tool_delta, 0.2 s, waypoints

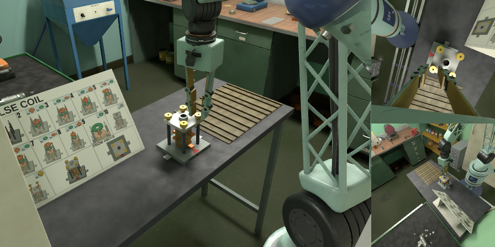R 44 540 892, 0 100 0, -85 0 53, 34. Base. Camera 693, 0 55 83, 100 0 0

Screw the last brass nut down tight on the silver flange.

R500500500500500500487 B500500500
